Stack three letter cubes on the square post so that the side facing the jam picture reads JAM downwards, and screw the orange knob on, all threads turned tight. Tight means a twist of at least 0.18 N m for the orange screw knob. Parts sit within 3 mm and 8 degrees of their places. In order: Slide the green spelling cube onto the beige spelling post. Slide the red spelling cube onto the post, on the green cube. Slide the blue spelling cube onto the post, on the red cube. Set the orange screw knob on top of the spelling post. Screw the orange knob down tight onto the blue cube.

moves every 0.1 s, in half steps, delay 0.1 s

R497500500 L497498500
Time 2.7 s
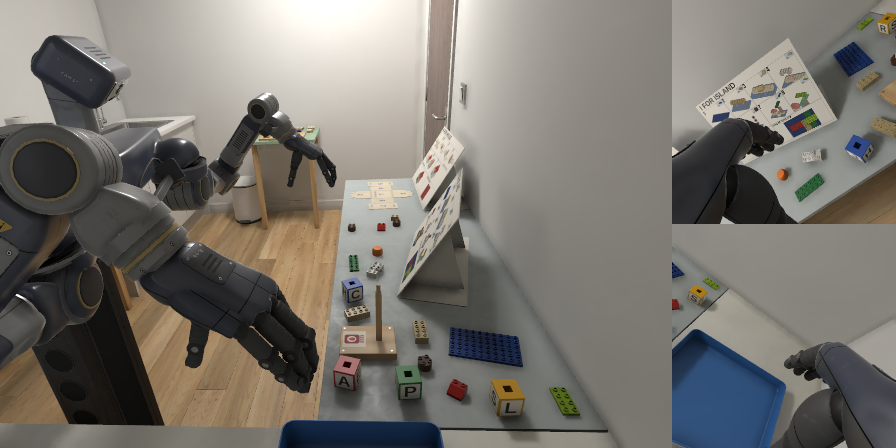C525 R470573327500600500599500489096t515488623i521606624m504606625r487607622l472604602e391569297 L474593516500600500401500511096t515512623i521394624m504394625r487393622l472396602e401595550

B501502499
B504508497
R499498501 B508517495
B513526493
B517534491
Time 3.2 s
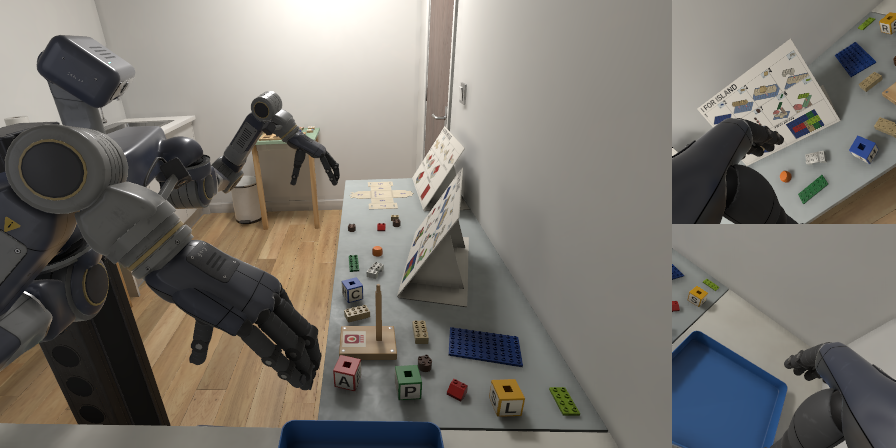C525 R472574330500600501599500488096t515488623i521606624m504606625r487607622l472604602e392569301 L477592519500600501401500512096t515512623i521394624m504394625r487393622l472396602e404595553

B520540488
B523546486
B526551484
B528555483
L500502503 B529558483
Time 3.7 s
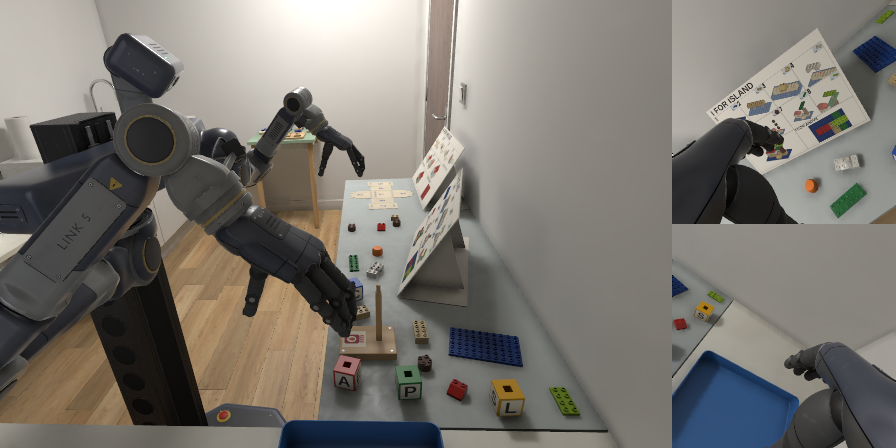C525 R482573349500600500599500483096t515488623i521606624m504606625r487607622l472604602e401569321 L498592537500600501402500517096t515512623i521394624m504394625r487393622l472396602e424595573

B530561482
B531562482
B531561482
B530559482
B528556483
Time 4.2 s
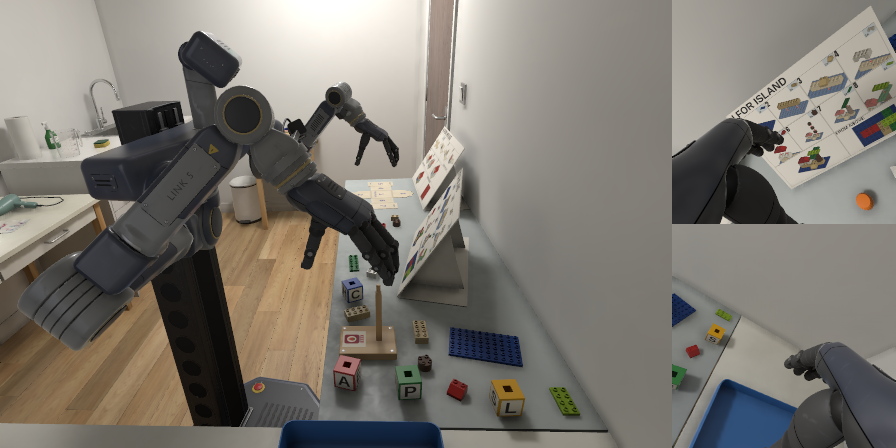C525 R498573373500600500597500476096t515488623i521606624m504606625r487607622l472604602e414569351 L526593560500600500403500524096t515512623i521394624m504394625r487393622l472396602e455595600

B526552484
B523547486
B520542488
B517535490
B514527491
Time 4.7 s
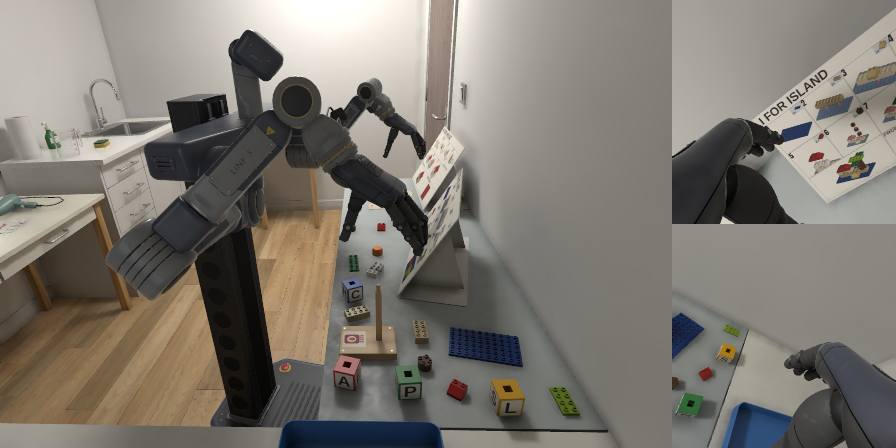C525 R511573391500600500596500471096t515488623i521606624m504606625r487607622l472604602e426569374 L550593576500600500404500529096t515512623i521394624m504394625r487393622l472396602e482595620

B510519494
B506511497
hold
hold
hold
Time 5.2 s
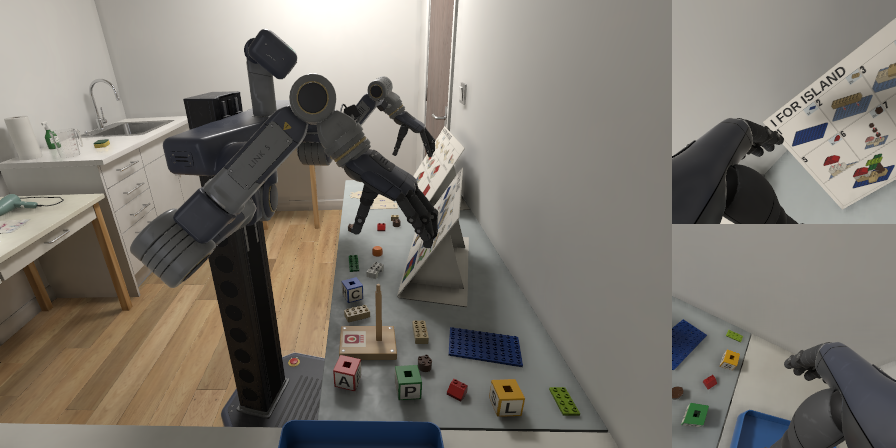C525 R515573395500600500595500469096t515488623i521606624m504606625r487607622l472604602e431569382 L556593580500600500405500531096t515512623i521394624m504394625r487393622l472396602e491595627

hold
hold
hold
hold
hold
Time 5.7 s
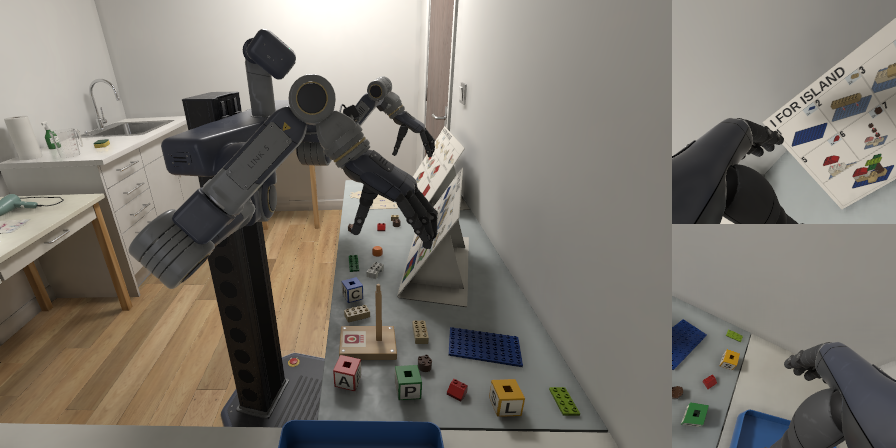C525 R515573395500600500595500469096t515488623i521606624m504606625r487607622l472604602e431569382 L556593580500600500405500531096t515512623i521394624m504394625r487393622l472396602e491595627

hold
hold
Ri501500500m501500500r500484501l500495502
Ri502500500r500456492l502471507
Ri502500500m502500500r502438465l506442491
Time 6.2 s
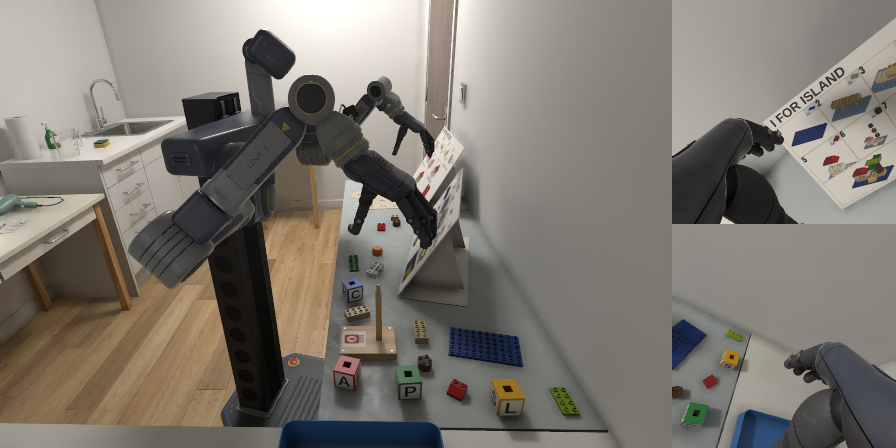C525 R515573395500600500595500469096t515488623i522605624m504606625r487597623l472600604e431569382 L556593579500600500405500531096t515512623i521394624m504394625r487393622l472396602e491595627

Rr503453448l507442463
Rr502479458l505468455
Rl501493467
Rl500500489
Rt500502501i501496501m500498500r500501496l500500495
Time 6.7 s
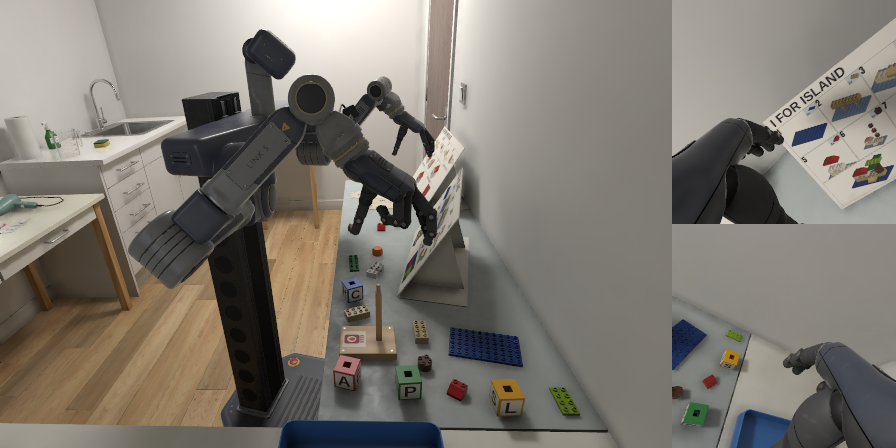C525 R515573395500600500595500469096t515488623i523606624m506606625r490540570l479539563e431569382 L556593579500600500405500531096t515512623i521394624m504394625r487393622l472396602e491595627

R499508501503498500500t500511501i500486501m500489500
R500522503507494498500t500511501i500486501m500488500
R504548504515488495500t500513501i500489500m500488500r500500499
R509572505522484493500t500505500i500496500m500495500
R512594508528480493500t500505500i500498500m500495500e490602507
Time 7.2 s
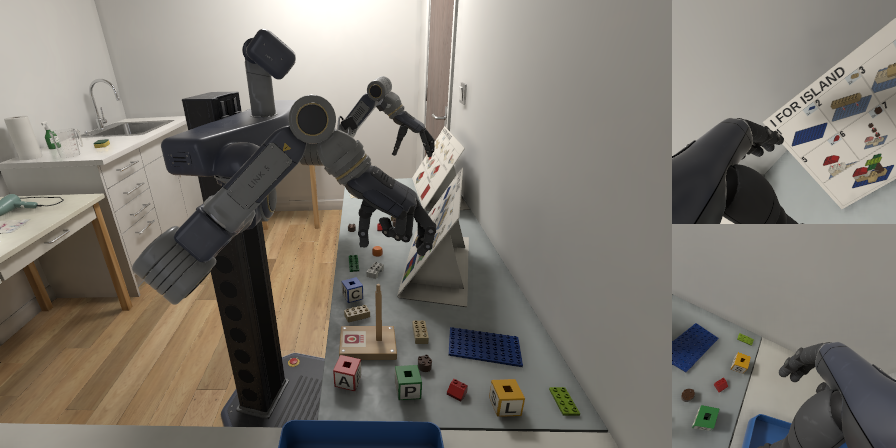C525 R516581396501600508597501476075t515501625i523590626m506593625r490540566l478539560e431576381 L556593580500600500405500531096t515512623i521394624m504394625r487393622l472396602e491595627

R515610511531478493500i500499500m500498500e489612517
R516618512532478494500t500511500i500494500m500494500r500500498l501500498e493614526
R516622512528480496500t500503500i500499500m500499500r500500499l501500500
R515620514521484498500t500499500i500501500m500499500r500500501
R516620515517490499500r500500501l500500501e499580540
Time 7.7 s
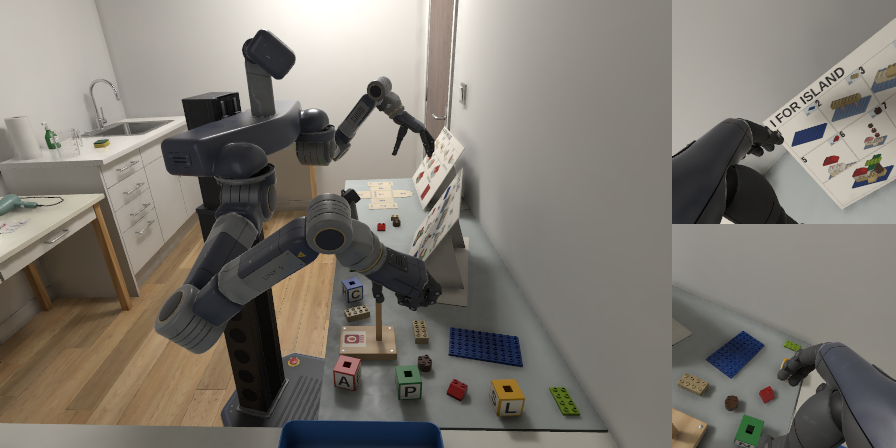C525 R521612400502593536600500495063t515509625i523586626m506588625r490540565l479539559e429605387 L556593579500600500405500531096t515512623i521394624m504394625r487393622l472396602e491595627

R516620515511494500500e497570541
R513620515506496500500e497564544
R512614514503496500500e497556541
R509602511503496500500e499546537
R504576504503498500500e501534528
